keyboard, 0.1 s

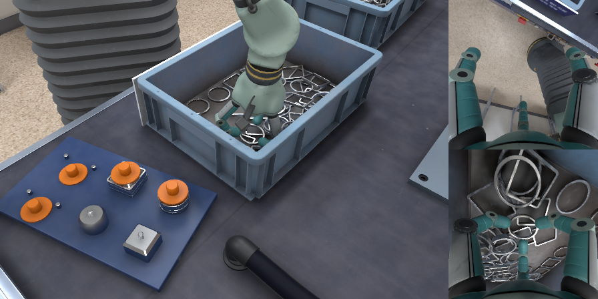R 52 522 534, -8 99 7, -62 -10 78, 44, tips 0 -31 133, 26 15 132, -26 15 132. L 97 168 1254, 0 100 0, 22 0 -98, 142, tips 0 82 147, 71 -41 147, -71 -41 147. Base. Camera 546, 0 73 69, 100 0 0

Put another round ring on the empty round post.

R> r2 x14 middle 1 -1 -1
